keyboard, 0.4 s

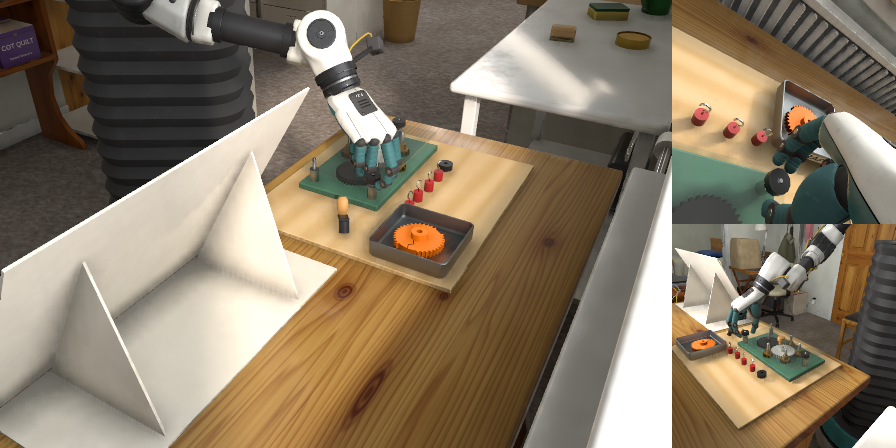R 61 488 871, 0 100 -1, 68 0 -73, 33, tips 15 23 125, 23 71 126, 6 71 125, -10 41 63, -21 39 58. Base. Camera 550, 0 56 83, 100 -1 0

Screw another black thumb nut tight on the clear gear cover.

> w1 q1 x1 ring 0 -1 2 little -1 0 1
